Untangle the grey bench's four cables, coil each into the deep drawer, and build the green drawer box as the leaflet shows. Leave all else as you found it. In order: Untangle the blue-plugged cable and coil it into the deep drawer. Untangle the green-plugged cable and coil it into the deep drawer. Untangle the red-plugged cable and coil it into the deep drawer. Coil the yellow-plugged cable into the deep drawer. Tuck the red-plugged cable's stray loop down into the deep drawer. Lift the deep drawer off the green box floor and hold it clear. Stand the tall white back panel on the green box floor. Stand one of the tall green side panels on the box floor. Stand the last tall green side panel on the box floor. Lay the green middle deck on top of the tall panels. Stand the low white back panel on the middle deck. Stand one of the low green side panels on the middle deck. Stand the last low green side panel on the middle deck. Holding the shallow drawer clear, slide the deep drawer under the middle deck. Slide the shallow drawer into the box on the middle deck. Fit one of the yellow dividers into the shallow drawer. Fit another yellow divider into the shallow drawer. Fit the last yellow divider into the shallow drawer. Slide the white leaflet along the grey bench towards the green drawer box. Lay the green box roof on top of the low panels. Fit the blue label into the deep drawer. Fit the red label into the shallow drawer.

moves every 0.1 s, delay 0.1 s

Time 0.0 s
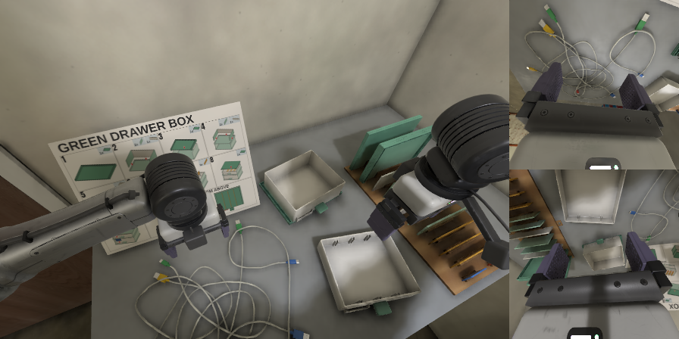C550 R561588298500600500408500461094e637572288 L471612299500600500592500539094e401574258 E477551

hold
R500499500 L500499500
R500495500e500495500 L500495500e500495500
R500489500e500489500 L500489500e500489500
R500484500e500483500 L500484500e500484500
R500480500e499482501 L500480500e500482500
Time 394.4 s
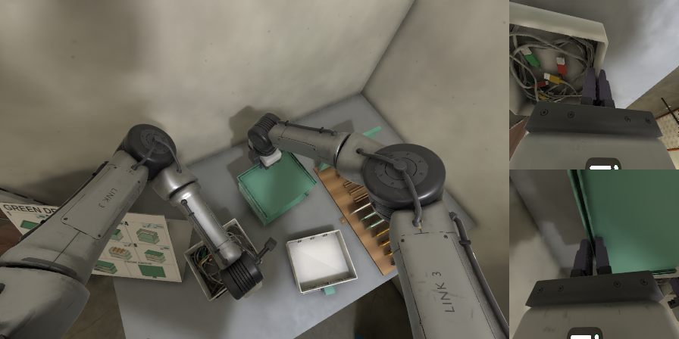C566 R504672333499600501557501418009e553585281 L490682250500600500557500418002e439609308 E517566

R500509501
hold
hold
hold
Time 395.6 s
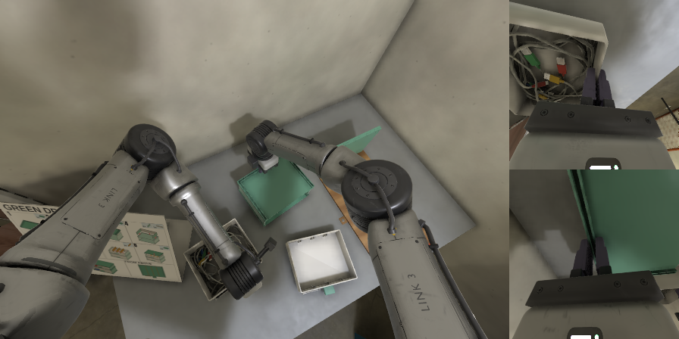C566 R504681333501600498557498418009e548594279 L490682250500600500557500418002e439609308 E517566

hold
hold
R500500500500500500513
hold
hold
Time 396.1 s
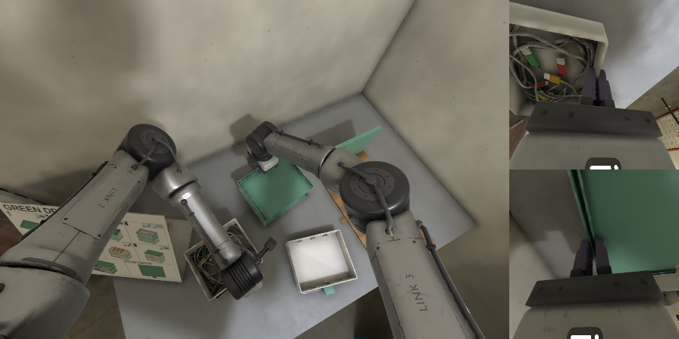C566 R504681333501600499557498418009e548594279 L490682250500600500557500418002e439609308 E517566

hold
hold
hold
R500496500
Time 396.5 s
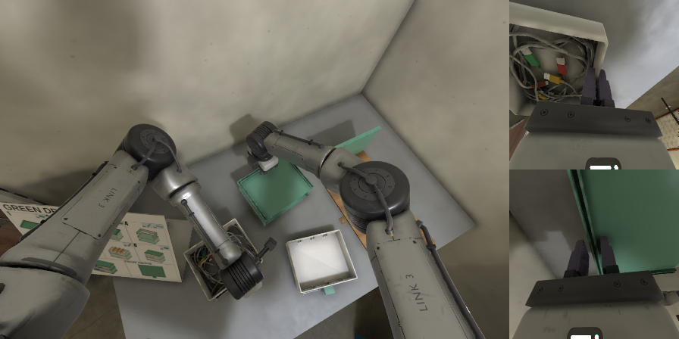C566 R504681333501600498557498418022e548594279 L490682250500600500557500418002e439609308 E517566

R501484500
R508476499500501500508
R524479495
R539487490500501500500e540479500
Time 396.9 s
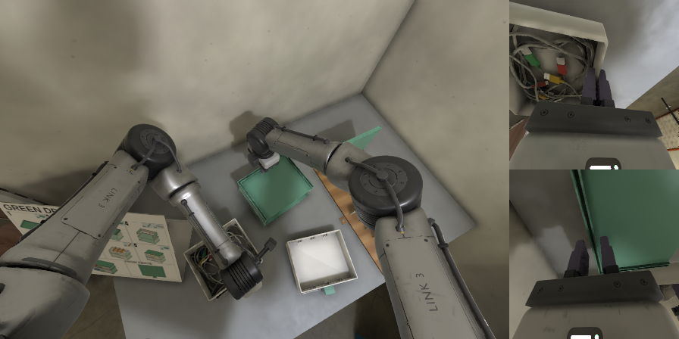C566 R505675333501600499556498417022e552590280 L490682250500600500557500418002e439609308 E517566

R547495487500502500500
R550500486500503500500
R552502486
R552502487500502500500e542493486
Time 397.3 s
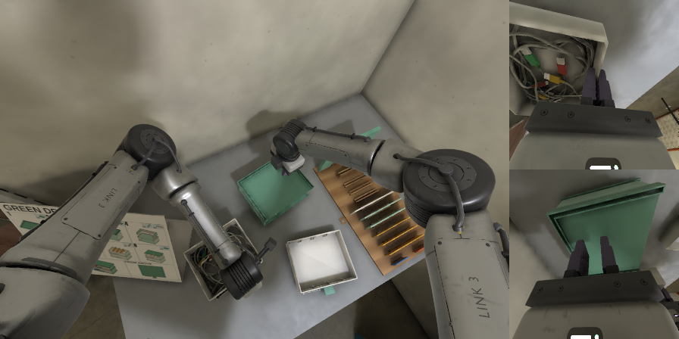C566 R524673328501600499554499416022e571583277 L490682250501600500557500418002e439609308 E517566

R551503487500502501500e539493485
R551503486500502500500e537494483
R551502486500502500500e536496481
R551502487500502500500e534497480
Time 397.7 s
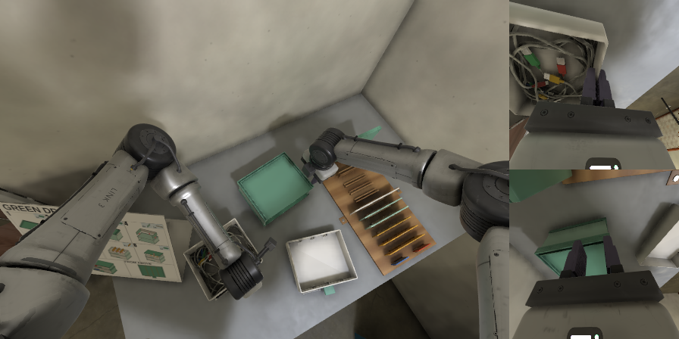C566 R548675320501600500552499414030e591581269 L492683248500600500557500418002e441610306 E517566

R551503487500503500500e533497477
R551502486e534504473
R552502486500502500500
R552503486500502500500
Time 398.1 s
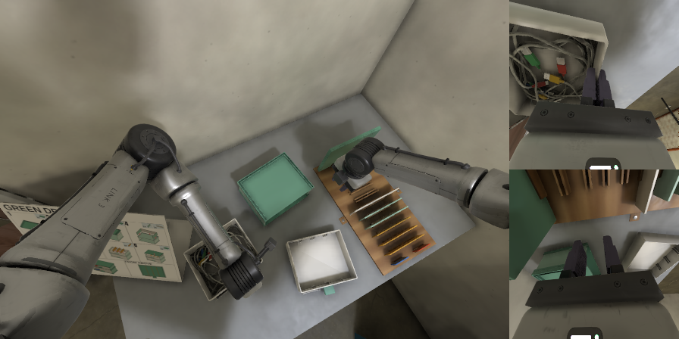C566 R570674316501600500549500413030e604580260 L490682250501600500557500418002e439609308 E517566

R551502487500502500500
R549506488500502500500
R543515489500502500500e513508483
R533521491500502500500e506512490
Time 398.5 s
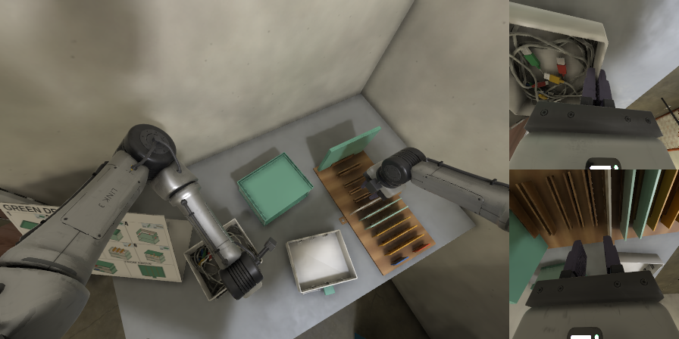C566 R592676310500600500546500411030e615581249 L490682250501600500557500418002e439609308 E517566

R518522495e500513496
R506518498e496511501
R500509501
hold
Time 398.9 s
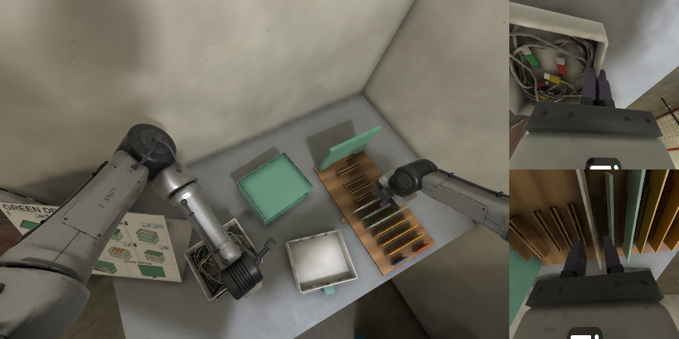C566 R601685307500600500544500410030e616586246 L490682250500600500557500418002e439608308 E517566

R500500500
hold
R500500500
hold
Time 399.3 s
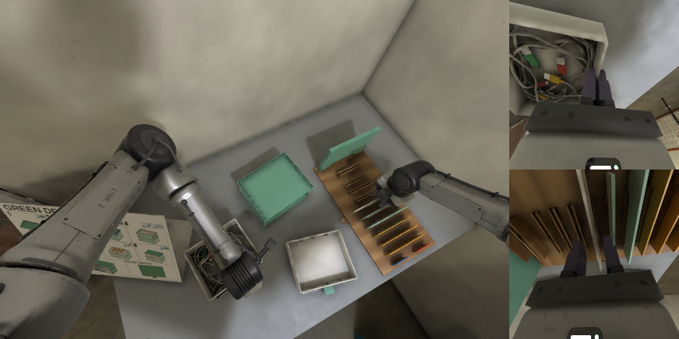C566 R601686307500600500544500410030e616587246 L490682250500600500557500418002e439609308 E517566

hold
hold
R500507500500500500487
R500513500
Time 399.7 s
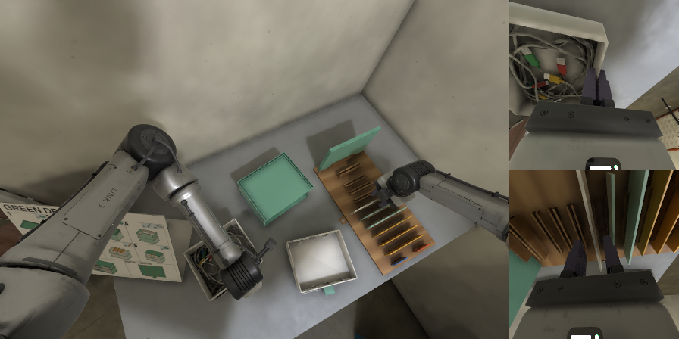C566 R601686307500600500544500410030e616587247 L490682250500600500557500418002e439609308 E517566

R499518500
R500518500501501501500
R500516500
R500513500
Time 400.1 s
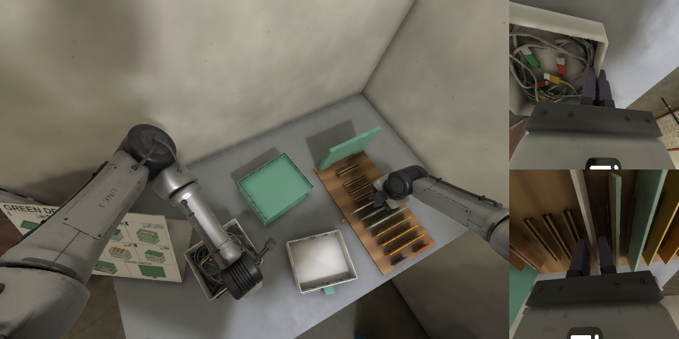C566 R601693307500600500544500410017e613592247 L490682250500600500557500418002e439609308 E517566

R500508500
hold
hold
R500499500500500500483
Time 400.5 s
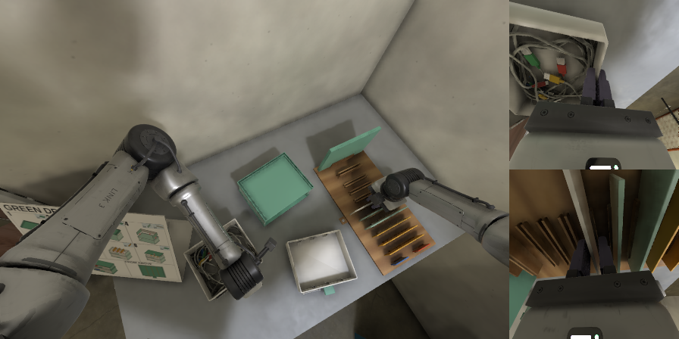C566 R601696307500600500544501410017e612595247 L490682250500600500557500418002e439609308 E517566

hold
hold
hold
hold
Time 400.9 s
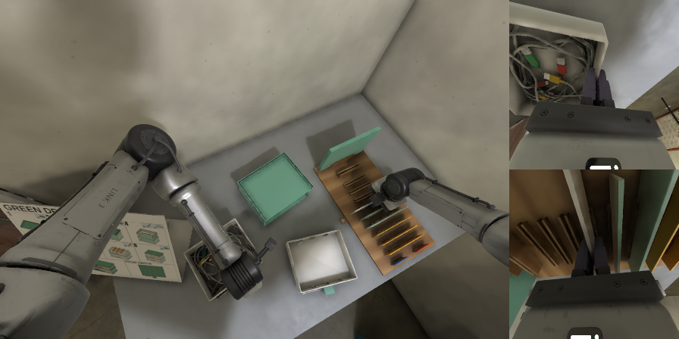C566 R601696307500600500544500410004e612595247 L490682250500600500557500418002e439609308 E517566

hold
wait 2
R500488501
R499475500e509479499
R494463498500499500500
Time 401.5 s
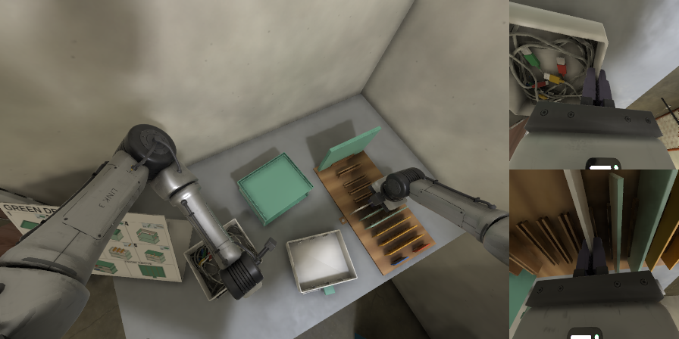C566 R601694307500600500544500410003e613593247 L490682250500600500557500418002e439609308 E517566

R487457494
R476458489499498500500
R467463487499498500500
R458473491499498500500e498479507
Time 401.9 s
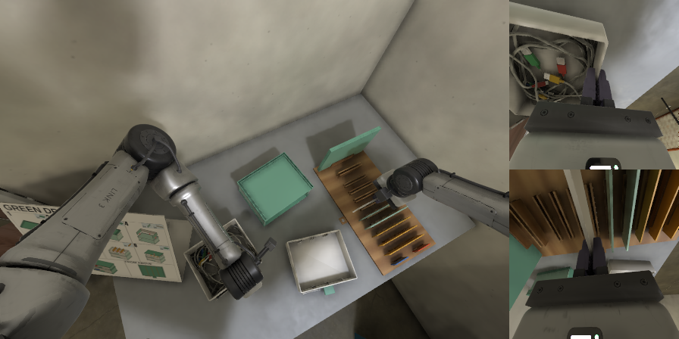C566 R595677305500600501545501411003e619580244 L490682250501600500557500418002e439609308 E517566

R452482498499498500500
R448490504499498500500
R448496508500498500500
R447500510500498501500e473503528
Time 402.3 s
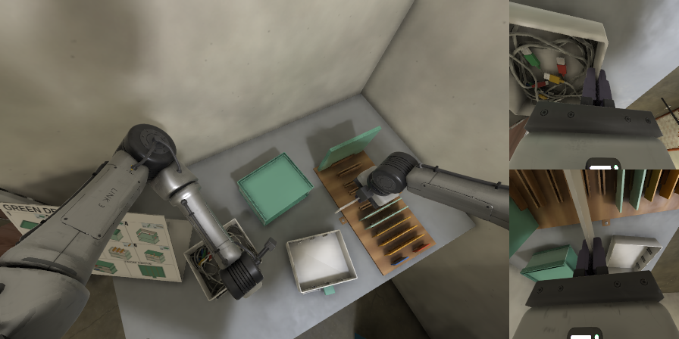C566 R575668303500600500548500412003e615574250 L490682250500600500557500418002e439609308 E517566

R448500512500498501500
R449499513500498500500
R449499513500498500500
R449499514500498500500e463506525
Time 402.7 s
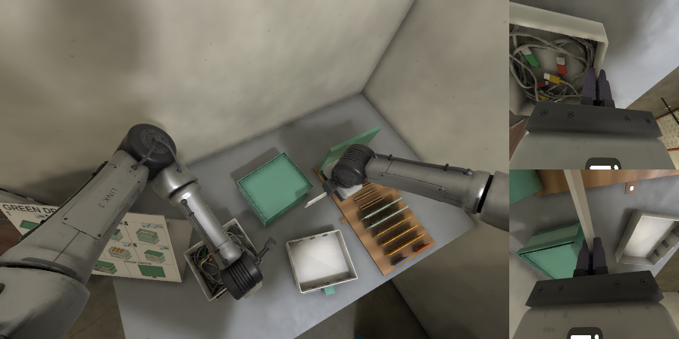C566 R554669307500600500551500414003e604578261 L492683248500600500557500418002e441610306 E517566

R450498517500498500500e462504523
R450497519501498500500e461505521
R451497520500498501500e458506520
R454494524500498501500
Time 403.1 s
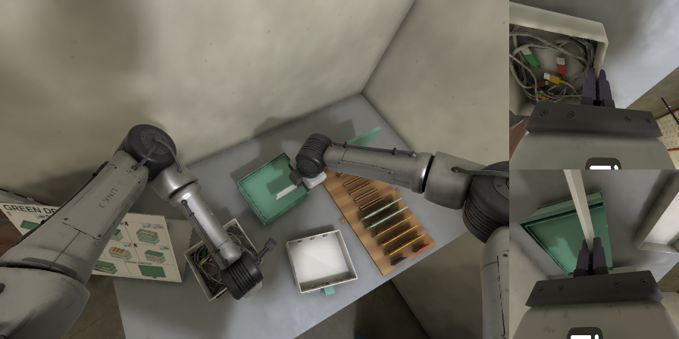C566 R530667315500600500553500415003e586579272 L490682250500600500557500418002e439609308 E517566

R457492528501498500500
R460492530501498500500
R464494529500498500500
R475504521
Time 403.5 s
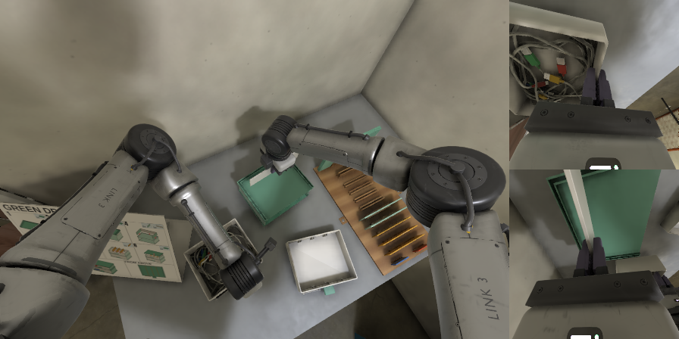C566 R511664327499600500556500417003e567582279 L490682250500600500557500418002e439609308 E517566

R487515512
R496519504e485512500
R500516501
R501509501
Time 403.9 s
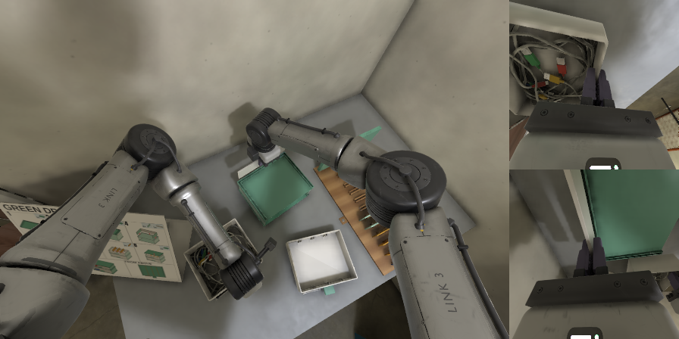C566 R504669333500600499556499417003e555588280 L490682250500600500557500418002e439609308 E517566

hold
hold
hold
hold
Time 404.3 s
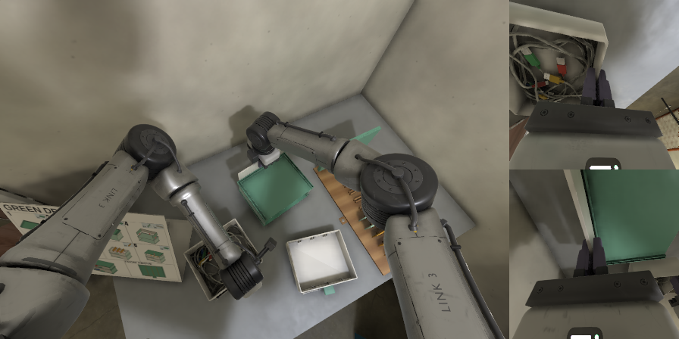C566 R504671333500600500557500418003e554589280 L490682250500600500557500418002e439609308 E517566

R500505499
R499509499
R499511499500499500500
R500510500
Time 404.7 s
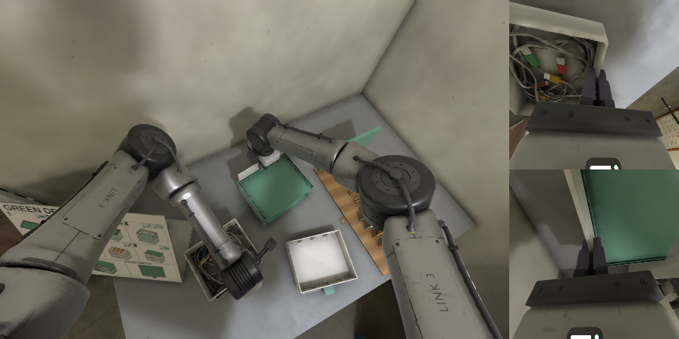C566 R504673333500600499557500418003e554591279 L490682250500600500557500418002e439609308 E517566

R500506500
hold
hold
R500500501500500500516
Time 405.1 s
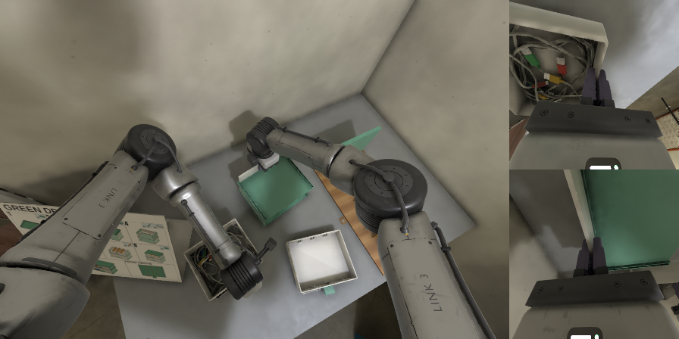C566 R504676333500600500557500418003e553593279 L490682250500600500557500418002e439609308 E517566

hold
hold
hold
hold
hold
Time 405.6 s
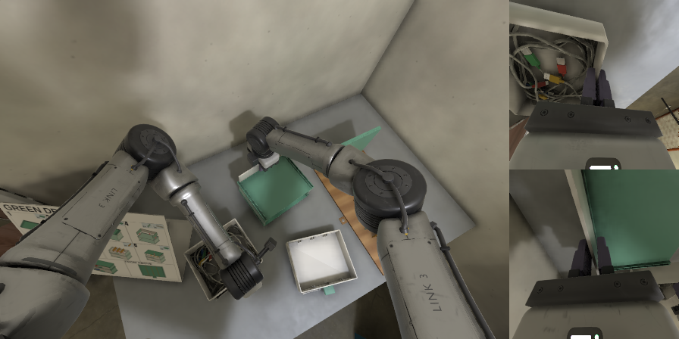C566 R504676333500600499557500418018e552593279 L490682250500600500557500418002e439609308 E517566

R500498500
R500488500
R501477500500500500511
R507468498e518474504
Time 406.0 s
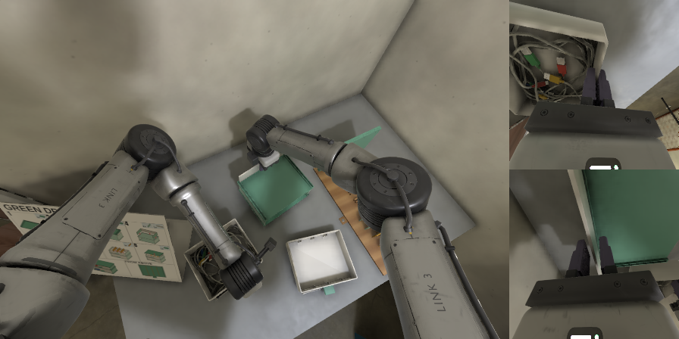C566 R504672333500600500557500418019e553591279 L490682250500600500557500418002e439609308 E517566

R516467494500501500500
R530481489500502500500
R542498484500502500500
R548507481499502500500e544494488
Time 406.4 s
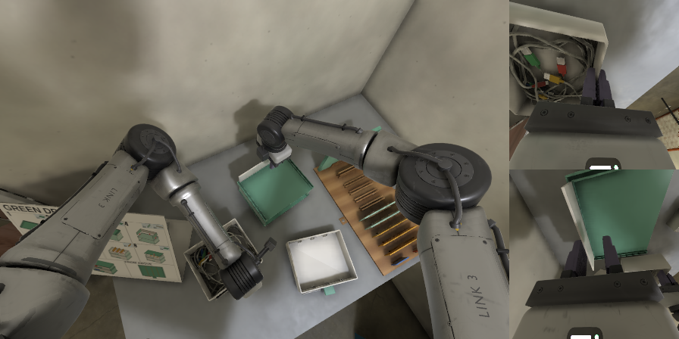C566 R513662330500600500556501417030e565581279 L490682250500600500557500418002e439609308 E517566

R548507481499502500500e542493486
R548507483500502500500
R548507482500502500500
R548507482
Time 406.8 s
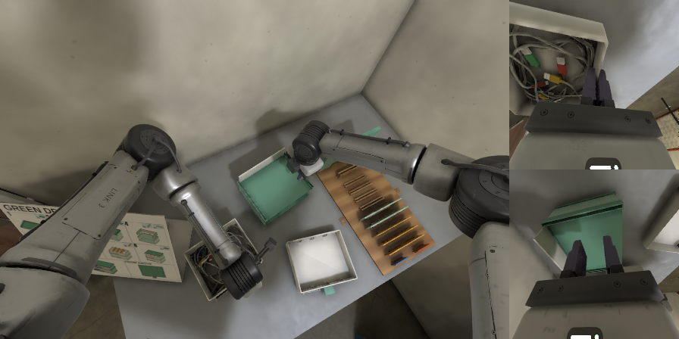C566 R534665322500600500553500415030e584579273 L490682250500600500557500418002e439609308 E517566

R547507482499502500500e534496480
R547507482500502500500e532495480
R548507482500502499500
R548507482500502500500
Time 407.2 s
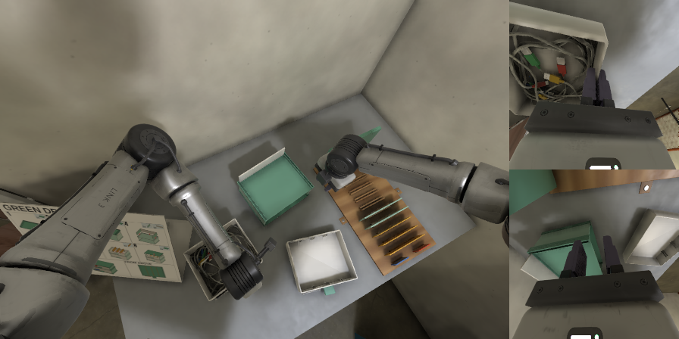C566 R556670312500600500551500414030e601579263 L492684248500600500557500418002e441610306 E517566

R547506482500502500500
R547507482500502500500e526498474
R547507482500502500500e524496474
R548507482499502500500
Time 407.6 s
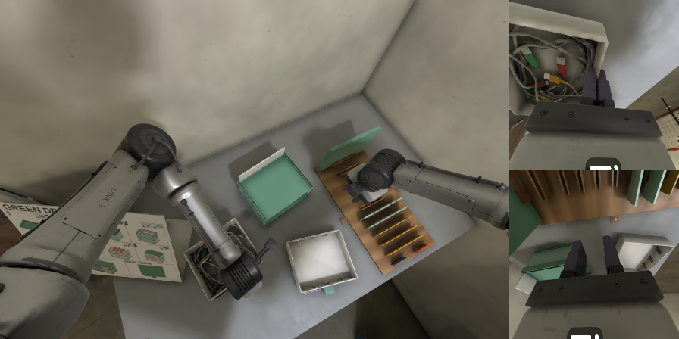C566 R577672304500600500549500413030e615579251 L492683248500600500557500418002e441610306 E517566

R547507482499502500500
R547507483500502499500
R546508483500502499500
R540515485500502500500
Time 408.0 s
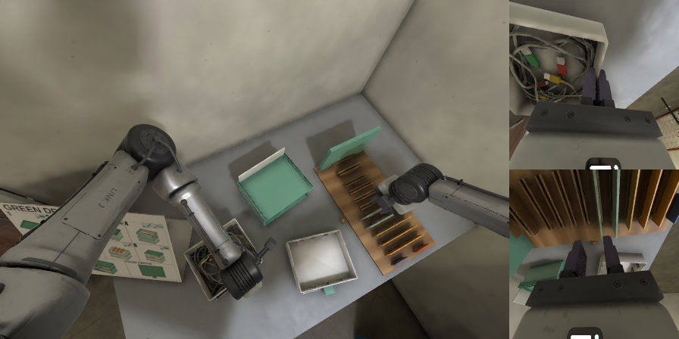C566 R597674298500600500546500411030e622578240 L490682250500600500557500418002e439609308 E517566

R532523488e507517483
R518525493
R507521497
R501511500
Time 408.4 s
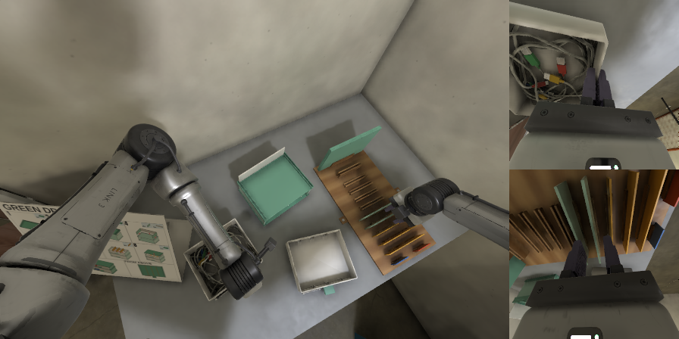C566 R610685292500600499545500411030e627585232 L492683248500600500557500418002e441610306 E517566

R500503500
hold
hold
hold
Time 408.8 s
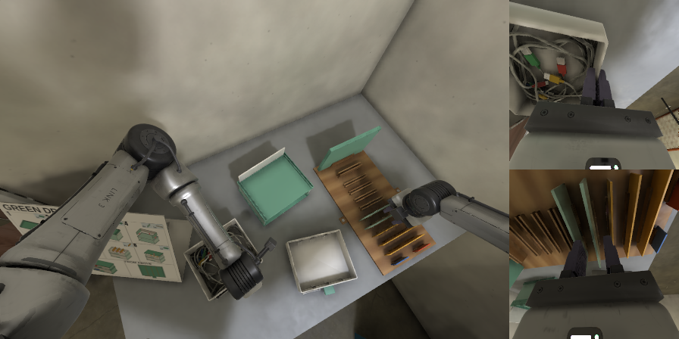C566 R610687292500600500545500411030e627587233 L492683248500600500557500418002e441610306 E517566

R500506500500501500487
R500513500
R499518500
R499518500
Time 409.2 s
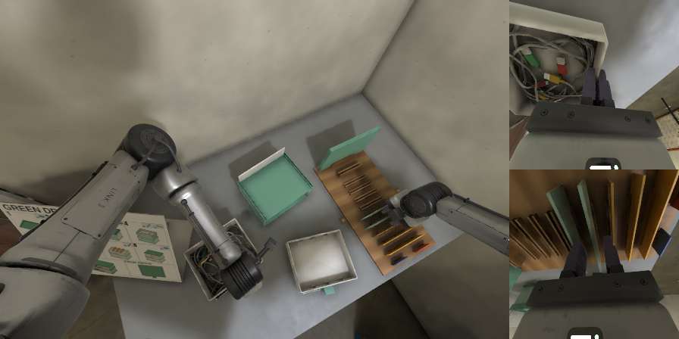C566 R610690292500600500544500410029e626589233 L492683248500600500557500418002e441610306 E517566

R500516499
R500513500
R500507500501500500500
hold
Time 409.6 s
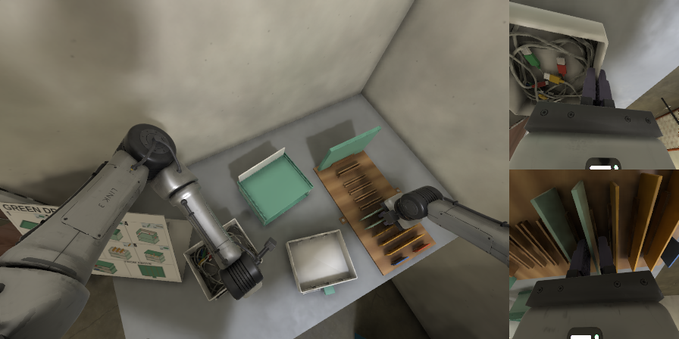C566 R610697292500600500544500410017e623593235 L492683248500600500557500418002e441610306 E517566

hold
R500500500500500500483
hold
hold
